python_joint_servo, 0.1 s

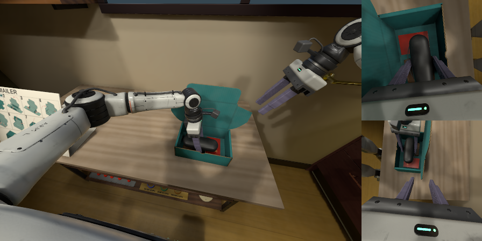R joints 83 37 -58 64 93 -99 -58, 586 -218 246, 4 41 -91, 100 -7 2, 52. L joints 78 17 -91 78 87 -72 -31, 503 -4 46, -1 -24 -97, -100 2 0, 75. Torso joints 370. Base. Head 12 45. Camera 150 17 542, 69 15 -71, 21 -98 0
right.servo_j([1.450, 0.637, -1.011, 1.121, 1.623, -1.734, -1.013])
right.gripper.move(0.052)
left.servo_j([1.367, 0.289, -1.583, 1.356, 1.521, -1.254, -0.538])
left.gripper.move(0.075)
torso.move(0.370)
base.move(0.000, 0.000, 0.000)
head.move(0.209, 0.785)

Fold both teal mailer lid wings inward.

right.servo_j([1.400, 0.616, -1.021, 1.133, 1.602, -1.683, -1.012])
right.gripper.move(0.049)
left.servo_j([1.451, 0.318, -1.527, 1.434, 1.571, -1.341, -0.484])
left.gripper.move(0.072)
torso.move(0.372)
head.move(0.208, 0.784)
